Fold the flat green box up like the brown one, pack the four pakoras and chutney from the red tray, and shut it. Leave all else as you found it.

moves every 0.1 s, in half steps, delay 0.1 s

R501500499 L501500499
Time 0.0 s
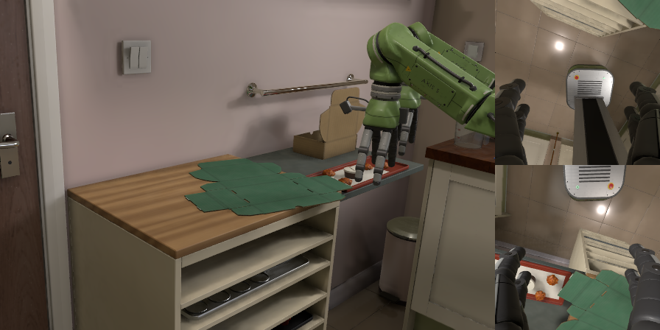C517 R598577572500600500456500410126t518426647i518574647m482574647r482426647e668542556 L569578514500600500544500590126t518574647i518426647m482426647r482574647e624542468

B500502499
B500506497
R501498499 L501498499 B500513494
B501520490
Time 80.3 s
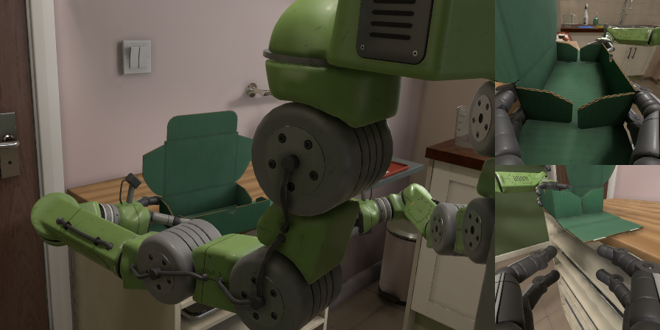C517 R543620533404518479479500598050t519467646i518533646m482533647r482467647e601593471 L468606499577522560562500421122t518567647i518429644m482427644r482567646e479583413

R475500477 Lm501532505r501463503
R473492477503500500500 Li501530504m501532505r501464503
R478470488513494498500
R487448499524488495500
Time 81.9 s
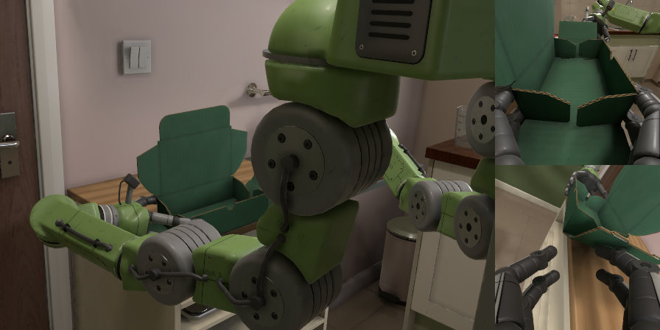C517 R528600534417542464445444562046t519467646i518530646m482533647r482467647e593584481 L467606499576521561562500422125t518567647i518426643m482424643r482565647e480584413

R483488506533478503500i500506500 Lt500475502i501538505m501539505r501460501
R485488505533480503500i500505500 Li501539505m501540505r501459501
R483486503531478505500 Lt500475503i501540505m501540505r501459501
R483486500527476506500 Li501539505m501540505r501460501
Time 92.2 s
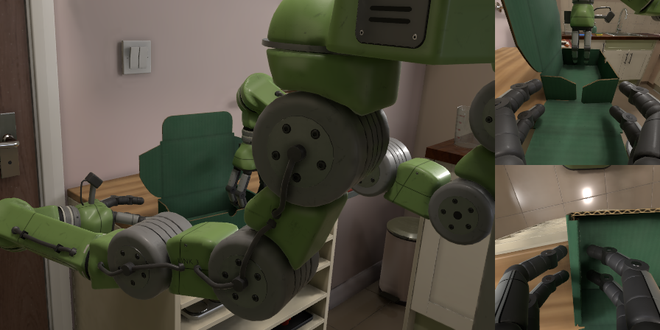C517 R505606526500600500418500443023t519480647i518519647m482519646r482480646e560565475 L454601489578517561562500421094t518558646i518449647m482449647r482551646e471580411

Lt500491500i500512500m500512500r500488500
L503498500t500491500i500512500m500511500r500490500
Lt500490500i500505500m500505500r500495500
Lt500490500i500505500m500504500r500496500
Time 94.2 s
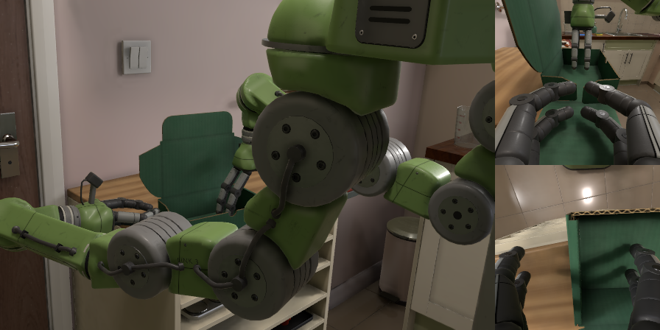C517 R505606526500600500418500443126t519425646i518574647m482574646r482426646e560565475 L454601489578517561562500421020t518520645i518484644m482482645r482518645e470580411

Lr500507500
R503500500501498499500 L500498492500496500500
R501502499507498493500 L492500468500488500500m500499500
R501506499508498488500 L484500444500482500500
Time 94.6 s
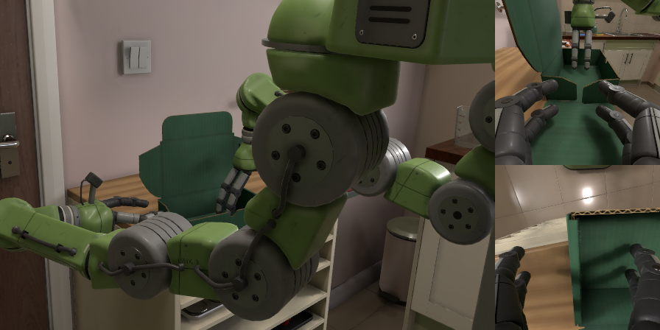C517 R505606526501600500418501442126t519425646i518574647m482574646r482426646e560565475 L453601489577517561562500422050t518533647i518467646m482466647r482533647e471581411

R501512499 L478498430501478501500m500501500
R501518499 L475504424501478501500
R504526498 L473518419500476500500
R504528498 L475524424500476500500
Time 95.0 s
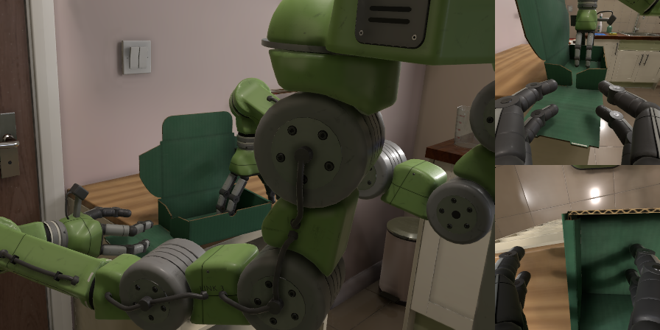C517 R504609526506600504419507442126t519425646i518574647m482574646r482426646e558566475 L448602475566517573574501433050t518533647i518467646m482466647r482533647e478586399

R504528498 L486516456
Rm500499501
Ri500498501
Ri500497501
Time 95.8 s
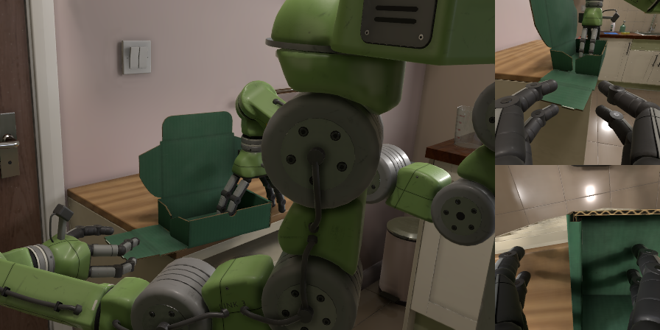C517 R505610526501600503419502441126t519425646i518576646m482575646r482426646e559568475 L444605465558517580581501441050t518533647i518467646m482467647r482533647e481589393

hold
Ri500495502
Ri500495503m500497502
L500500500
Ri500494503m500496502 L500528492
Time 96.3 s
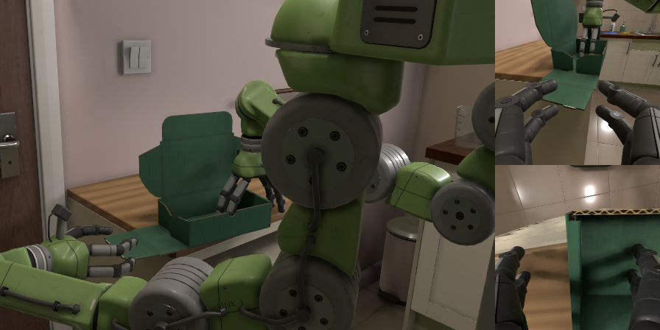C517 R505610526501600502420502441126t519425646i518575646m482575646r482426646e559568475 L444605465558517580581501441050t518533647i518467646m482467647r482533647e481589393

L498566479
L504578484
Ri500493502 L513566501
L519540515500498500500
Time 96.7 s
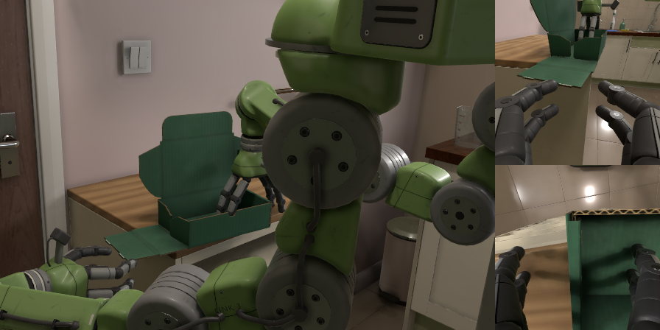C517 R504610526501600502420502441126t519425646i518575647m482574647r482426646e559568475 L444616462558517579581501441050t518533647i518467646m482467647r482533647e480592393

L522516518
L526502519
Ri500493503 L530498520
L523480519500504508500
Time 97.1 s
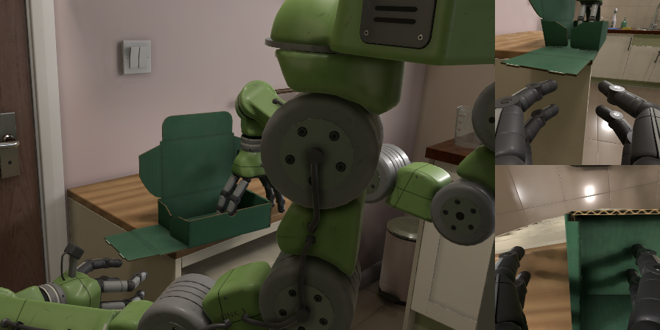C517 R504610526501600502420502441126t519425646i518575646m482574647r482426646e559568475 L449622466558517580581501441050t518533647i518467646m482467647r482533647e484595393

L510456515502510521500
L500442511504512528500
L500442511505514530500
Ri500492503 L502450513505514530500
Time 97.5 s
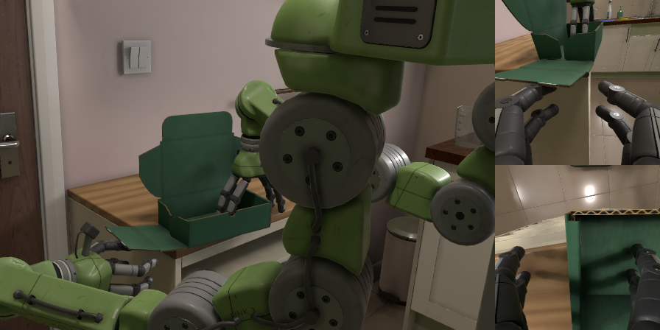C517 R504610526501600502420502441126t519425646i518575646m482574647r482426646e559568475 L452613469560525576576514436050t518533647i518467646m482467647r482533647e486592395

L499458513504514531500
L499466513506514531500
L499472516512516528500
L499480516513518527500i500499501
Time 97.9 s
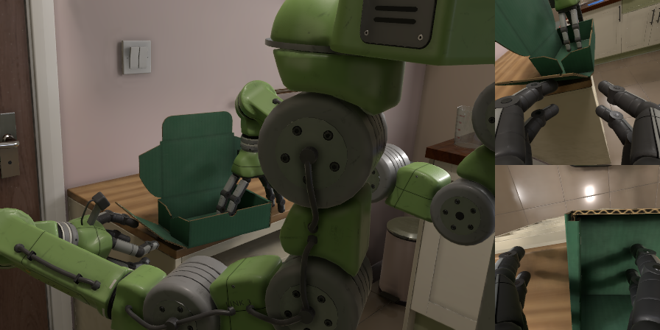C517 R504610526501600502420502441126t519425646i518575646m482574647r482426646e559568475 L452605471560535572565531430050t518533647i518467646m482467647r482533647e484589397

Rm500496501 L498482517513518529500
Ri500491503 L498486520513518529500
L498486520512518528500
L498486520512516528500
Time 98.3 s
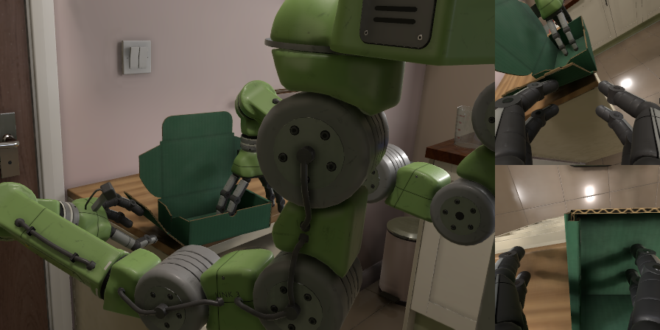C517 R504610526501600502420502441126t519425646i518574646m482574646r482426646e559568475 L451601475562540567546551427049t518533647i518468647m482467647r482533647e481587400

L498488520513516529500i500497500
Rm500497502 L499490518513516529500
Ri500491504 L502488518513518527500
L502488518513520527500
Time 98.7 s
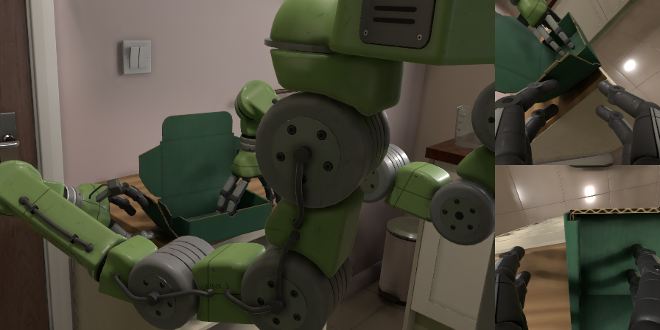C517 R504610526501600502420502441126t519425647i518574646m482574647r482426646e559568475 L451599479561548564521568429049t518533647i518468647m482467647r482533647e478585404

L502488518513522527500
L503486517515522525500i500497501
L503486517515522522500
L505488518515524522500
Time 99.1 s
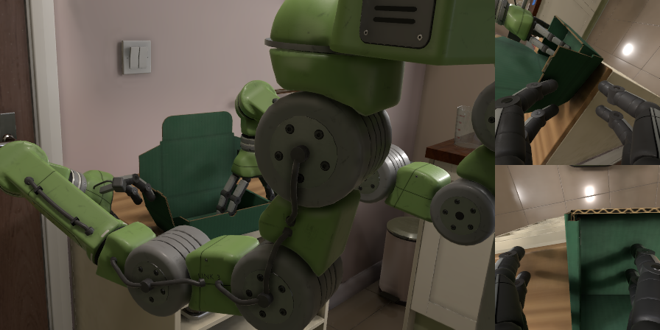C517 R504610526501600502420502441126t519425647i518575647m482574647r482426646e559568475 L451596483561552560499576435050t518533647i518467647m482467647r482533647e477583407

L506488517515524525500i500498500
L509488517515522525500i500499500
Rm500497501 L510490518515522525500
L510494518513524524500i500499500
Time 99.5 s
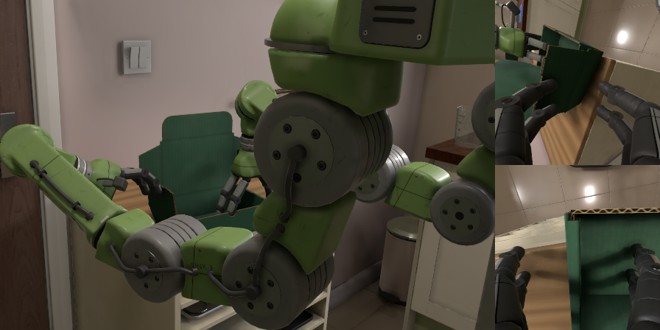C517 R504610526501600502420502441126t519425647i518574647m482574647r482426646e559568475 L453593487561557554471580448051t518533647i518466647m482467647r482533647e475581412

L515494519513524524500
Ri500490503 L525496523506518522500
L533500529495512520500
L538502530486510517500
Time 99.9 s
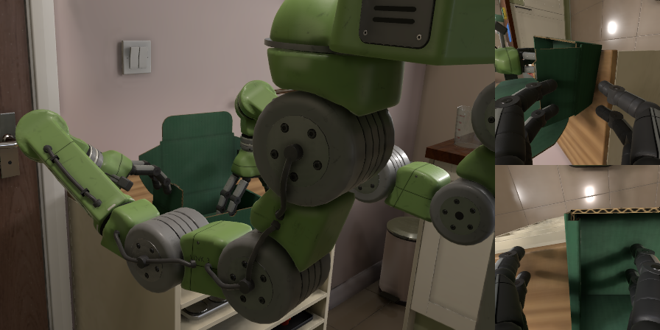C517 R504610526501600502420502441126t519425647i518574647m482574647r482426646e559568475 L457593491559564549450577460051t518533647i518466647m482467647r482533647e476579417

L538504530485508519500i500500499
L529504525485506519500
L519506515484502520500
L509510508482500522500
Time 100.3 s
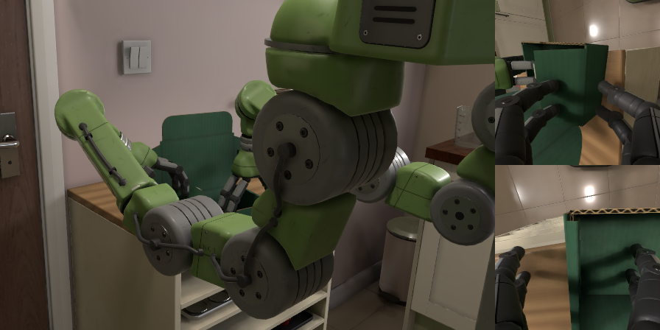C517 R504610526501600502420502441126t519425647i518574646m482573647r482426646e559568475 L463594496553575539439566456050t518533647i518468646m482469646r482533647e479576421

L506514506484500523500i500499501m500497501
L504512504488500516500i500500501
hold
Li500501500
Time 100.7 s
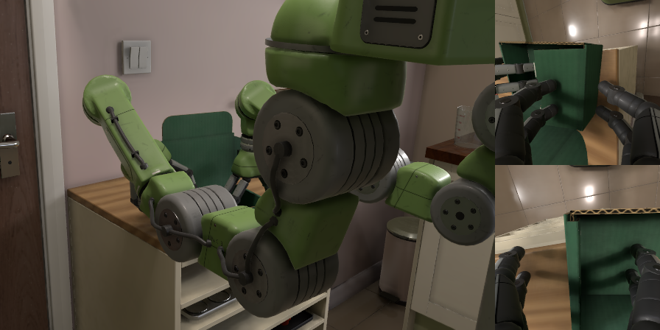C517 R504610526501600502419502441126t519425647i518574646m482574647r482426646e559568475 L464596497541586530430551450051t518533647i518466647m482466647r482533647e483574424

hold
Rm500498500 Lt500499500i500502500m500501500r500499500
L503506503497500506500t500496499i500505499m500505499r500496499
Rm500498501 L509514505492500512500t500491498i500512498m500513497r500488498
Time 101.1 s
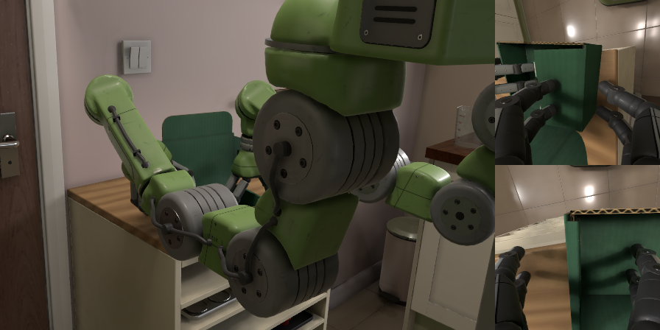C517 R504610526501600502419502441126t519425647i518575646m482574646r482426646e559568475 L464596497540587530430550449050t518533647i518467647m482466647r482533647e484574425

Ri500489504 L512518508489500514500t500485496i500521495m500522494r500479495
L510520507488498516500t500481495i500528492m500527492r500474492
L507522504486498517500t500503502i500498502m500496502r500505502
L509524505485500519500t500508504m500489505r500509504
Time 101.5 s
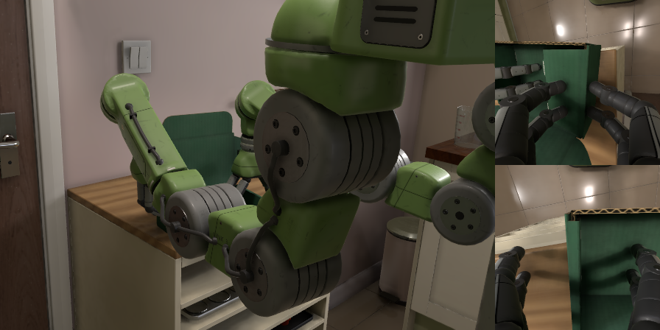C517 R504610526501600502419502441126t519425647i518575646m482574646r482426646e559568475 L466599498532592524426540446021t518519643i518482643m482483642r482518643e487574426

L509528505486502517500t500511504i500485505m500484506r500513505
Rm500498501 L504522504489500514500t500502501i500494502m500493503r500504502
L500516500490500513500t500496499i500505499m500505499r500495499
L499512499490500513500t500492498i500511498m500512497r500488497
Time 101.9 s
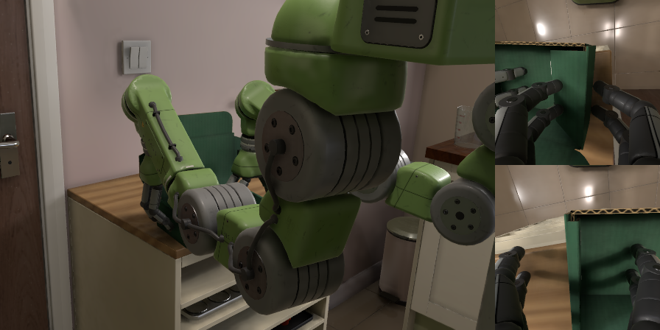C517 R504610526501600502419502441126t519425647i518575646m482574647r482426646e559568475 L466603498520597515422525443038t518527647i518473647m482472647r482528647e490574429

Ri500488504 L499512499492500512500t500493498
L497508500492500512500t500495499i500509498m500509498r500493498
L496506499492500512500i500507498m500507498r500494498
L497504497492500509500t500497499i500507498m500507498r500494499
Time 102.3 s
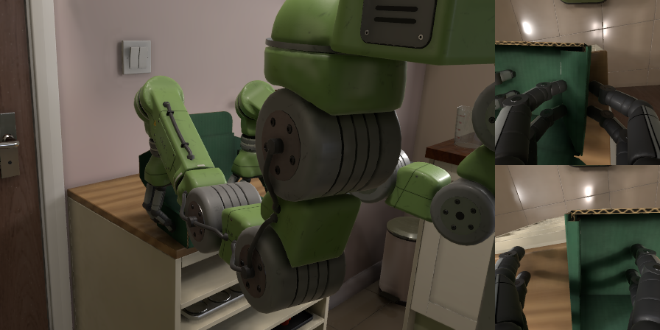C517 R504610526501600502419502441126t519425647i518575646m482574647r482426646e559568475 L466605498511599509420514442024t518520645i518480646m482480646r482519645e492573430

L497504497493500507500t500495499i500510497m500510497r500492498
L496504499495500509500t500494499i500511497m500511497r500491498
L496502499495500509500t500494498i500512496m500512496r500491497
Ri500487504m500497501 L497502497495500509500t500494498i500513496m500513496r500490497
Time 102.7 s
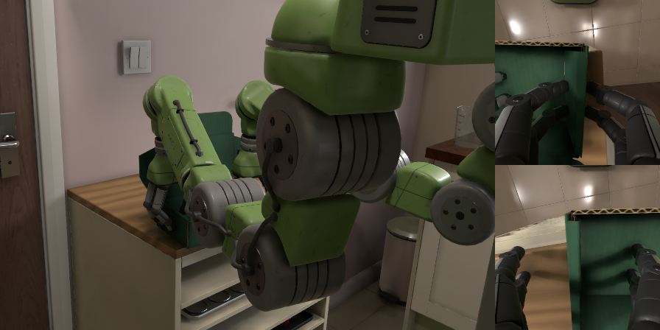C517 R504610526501600502419502441126t519425647i518575646m482574647r482426646e559568475 L465606498505600504419506441017t518516645i518482645m482482645r482516644e494572431

R503522497i500487505 L496502499494500506500i500514495m500514495r500488496
Lt500493497i500515495m500515494r500487495
Ri500486505 L494500497499500501500t500492497i500516495m500516494r500486495
Re493512493 L494498497t500491497i500516494m500517494r500484494e501490496
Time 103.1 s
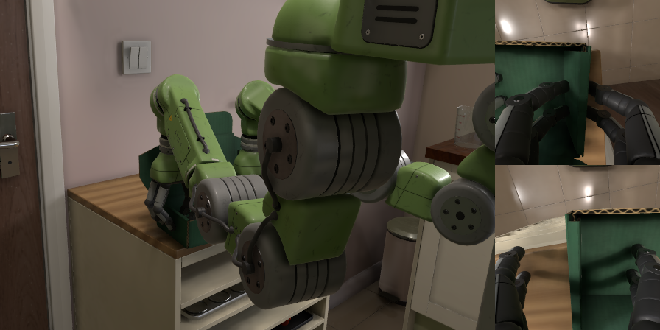C517 R504610526501600502419502441126t519425647i518575646m482574646r482426646e559568475 L465606497501600500419501441016t518516645i518484645m482484645r482515645e495571432

Lt500490496i500518493m500518493r500483493
Lt500490495i500519492m500519492r500482492
Rm500496502 Lt500489495i500521491m500521491r500481491
Ri500485505 Lt500488495i500522491r500480491
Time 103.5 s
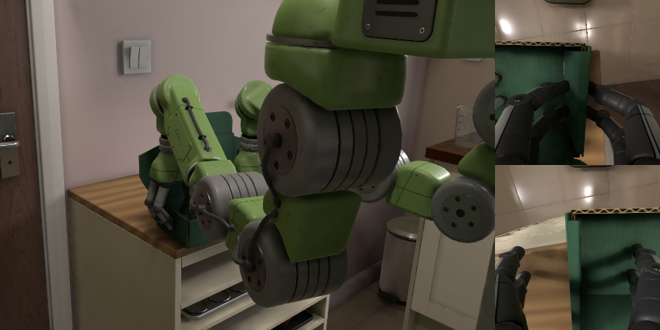C517 R504610526501600502419502441126t519426647i518575646m482574647r482426646e559568475 L465606497500600501419501441015t518515645i518484645m482484645r482515645e495570432

Lt500487494i500523490m500523490r500479490
Li500524489m500524489r500478489
Lt500486493i500525488m500525488r500477488
Lt500485493i500526488m500526488r500476488
Lt500484492i500527487m500527487r500475487
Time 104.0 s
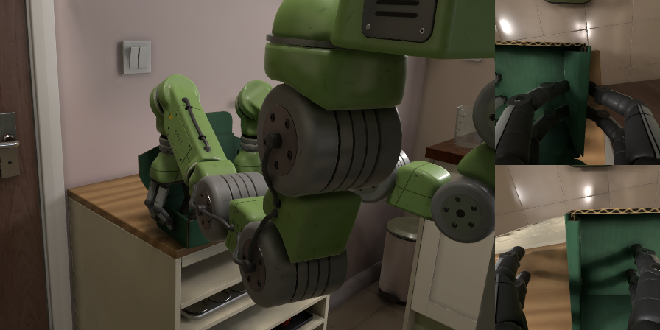C517 R504610526501600502419502441126t519426647i518575647m482574647r482426646e559568475 L465606497500600501419501441014t518515645i518484645m482484645r482514645e495570432

L496496496i500528486m500528486r500473486
Lt500483491i500529485m500529485r500472485
L496496499t500482491i500530485r500471484
Ri500485504 L496494499t500481490i500531484m500531483r500470483
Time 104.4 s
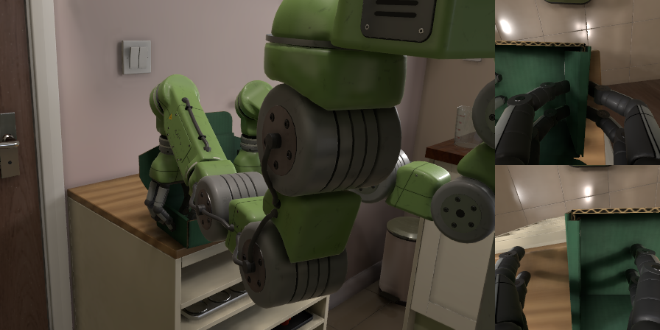C517 R504610526501600502420501440126t519426647i518575647m482574647r482426646e559568475 L465606497501600500419501441014t518514645i518485645m482484645r482514645e495570432

hold
Ri500485504m500497501 Lt500480489i500531482m500531482r500469481
Lt500481490i500526485m500526485r500470481
L500490500t500482490i500525485m500525485r500470481
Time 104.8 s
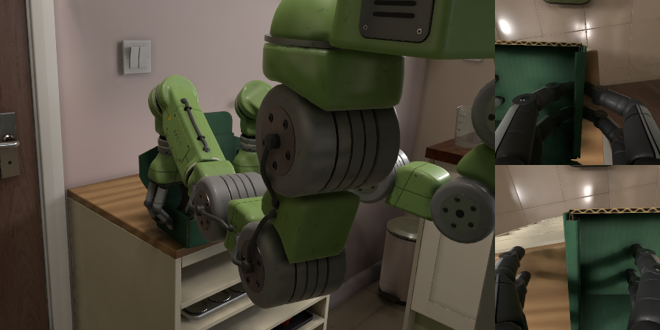C517 R504610526500600502420501441126t519426647i518573646m482573647r482426646e559568475 L464606497500600500419500441003t518511643i518491643m482491643r482510643e495570432

Lt500481489i500526484m500526484r500470480
Lt500485492i500521488m500521488r500475485
Ri500486505m500498501 Lt500491495i500514493m500514493r500482490
L500496500t500494497i500509496m500509496r500487493
L500500500t500497498i500506498m500505498r500490495
Rm500498501 L500504500t500498499i500503499m500503499r500492497
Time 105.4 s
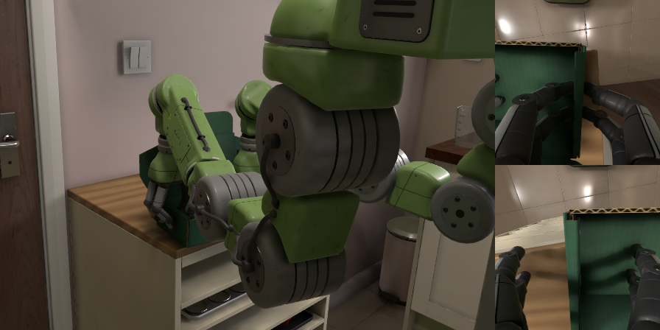C517 R504610526500600502420501441126t519426647i518574646m482573647r482426646e559568475 L464606497500600500419500441004t518511643i518491643m482491643r482511643e495570432

L501508499t500499500i500501500m500501500r500494498
L501512499t500499500i500501500m500500501r500495498
L501516501t501500500i500499500m500499500
Rm500499500 L501518501r500496498
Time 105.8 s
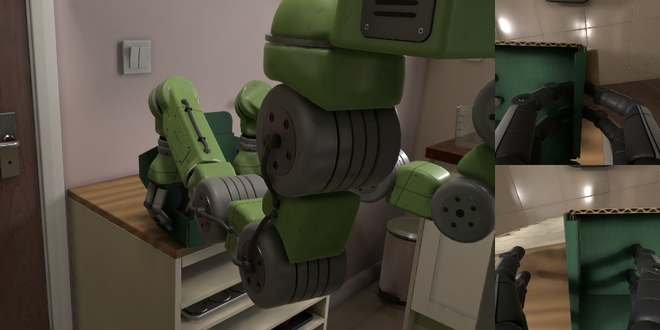C517 R504610526501600502419502441126t519426647i518574647m482574647r482426646e559568475 L464606497500600501419500441006t518512644i518490644m482489644r482511643e495571432

L503522500t500501500r500498499
L503520500r500499500
Lt499502501i500502500m500502500r500500502
Lt500499501i500504500m500504500r500497501
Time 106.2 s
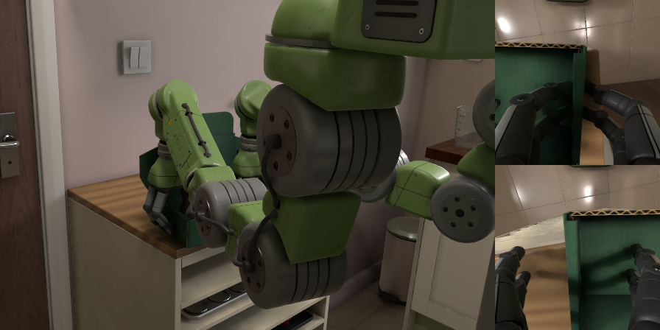C517 R504610526501600502419502441126t519426647i518574647m482573646r482426646e559568476 L464608497500600501419500441008t519513644i518488644m482488644r482511642e495573432

Rm500499501 Lm500504499
Lt500497500i500504499m500504499r500495499
R506508497 L501504499t500492497i500510496m500510496r500488496
R506486497 L501500499t500486493i500519490m500519490r500479490
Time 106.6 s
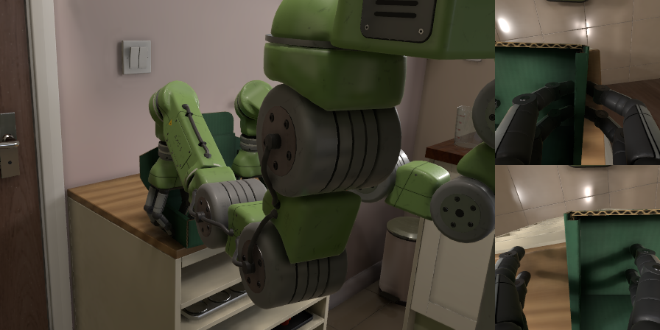C517 R504610526501600502419502441126t519426647i518574647m482574647r482426646e559568476 L464609497500600501419500441006t518513645i518490644m482490644r482512644e495573432

R506472503t500506500i500491501m500494500r500507500 L503498503t500485493i500521489m500521489r500477489
R507474507506504494500t500512500i500493498m500489499r500512500e494474503 L506496508500504500500
R512484514503506497500t500512500i500497497m500490499r500512500e499478507 L510496518500506500500
R518492525501504499500t500510500i500495498m500490499r500512500 L515498531500506500500
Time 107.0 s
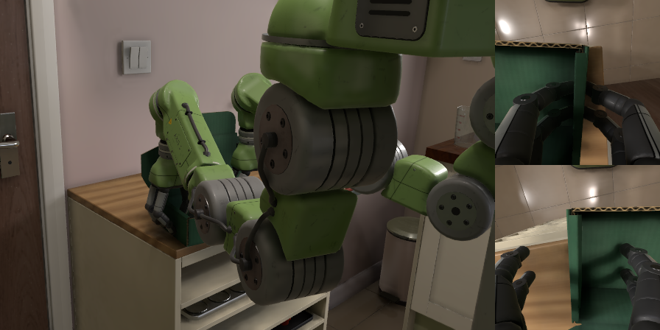C517 R506605528505600504418507443108t519436647i518561648m482563647r482437647e558563476 L465608500500600500418500443004t518511644i518491644m482491644r482510644e495571433

R522496538501504499500t500507500i500491499m500489500r500512500 L517500546500504500500
R525498549500506500500t500506500i500490499m500488500r500512500 L517498558500504500500
R522498540t500506500i500489500m500488500r500512500 L515498548501504501500
R513498518t500507500i500488500m500488500r500512500 L509498522
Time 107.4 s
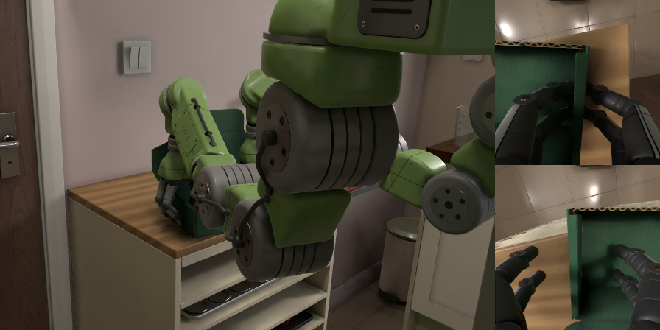C517 R510605536506600503416507446092t519444647i518552647m482552647r482449647e559561480 L468608510500600500416500445004t518511644i518491644m482490644r482510644e495569440

Rt500507500i500488500m500488500r500512500
Rt500508500i500488500m500488500r500512500
Rt500508500i500488500m500488500r500512500
Rt500509500i500495500m500495500r500505500
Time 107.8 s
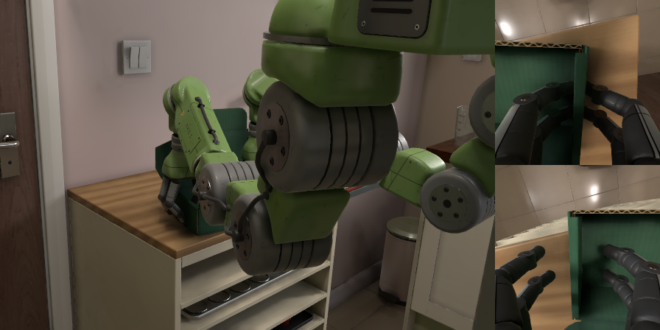C517 R511604537506600504416507446069t519453647i518538647m482538647r482463647e559561481 L469608511500600500416500446004t518511644i518491644m482491644r482510644e496569442

Rt500509500i500495500m500495500r500505500
R500502500t500511500i500497500m500497500
Rt500502499i500494499m500494499r500506499
Rt500508499i500484497m500484497r500515497
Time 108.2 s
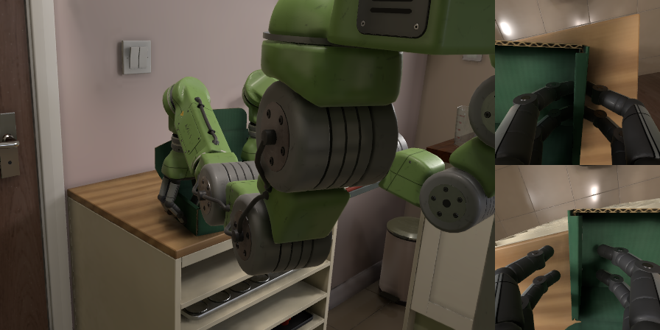C517 R511605538506600504416507446051t519465647i518532647m482532647r482468647e559561481 L469608511500600500416500446004t518511644i518491644m482490644r482510644e496569442

Rt500504500i500499500m500499500r500499500 L501500496
Rt500509499i500493499m500493499r500507499
Rt500501500i500508501m500508501r500492501
Rr500495501 B500496503
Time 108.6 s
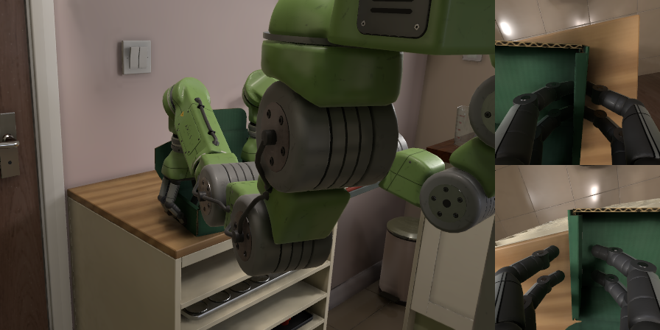C517 R511605538506600504416507446037t519472646i518525646m482525646r482475646e559561481 L469609511500600501416500446004t518511644i518491644m482491644r482510644e496569442

B501488508
Rm500503501 B502479513
B503471518
B504464523
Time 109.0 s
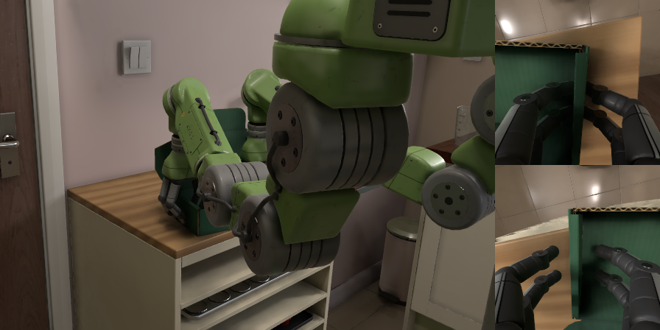C517 R511605539506600504418507443045t519470646i518531646m482531646r482470647e561561484 L470609512500600501418500443004t518511644i518491644m482490644r482510644e498569443

B505457528
L503498500 B506451532
B507446535
B507442538
